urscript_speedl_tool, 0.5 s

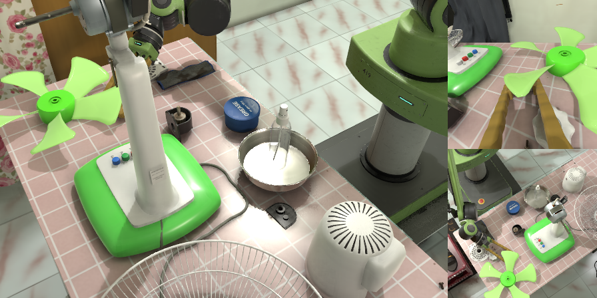R -244 624 731, -41 49 -77, -88 0 47, 37. Camera 643, 0 72 69, 100 0 0

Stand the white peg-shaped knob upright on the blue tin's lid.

speedl(in_tool([-0.014, -0.010, -0.032, 0.11, -0.01, -0.06]), a=5)
rq_move(172)
